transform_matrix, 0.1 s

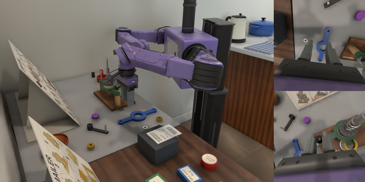R 438 80 142, 61 9 -79, 14 -99 0, 21. L 401 260 133, 1 0 -100, 40 -92 0, 39. Base. Camera 489 1142 613, -13 -89 -44, -99 16 -2
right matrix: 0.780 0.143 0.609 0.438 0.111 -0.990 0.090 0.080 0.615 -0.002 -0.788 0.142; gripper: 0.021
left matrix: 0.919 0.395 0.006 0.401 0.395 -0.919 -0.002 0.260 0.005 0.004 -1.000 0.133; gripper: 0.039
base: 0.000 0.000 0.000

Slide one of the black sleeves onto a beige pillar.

right matrix: 0.780 0.144 0.609 0.438 0.112 -0.990 0.090 0.080 0.616 -0.002 -0.788 0.122; gripper: 0.000
left matrix: 0.918 0.395 0.006 0.400 0.395 -0.918 -0.002 0.260 0.005 0.004 -1.000 0.133
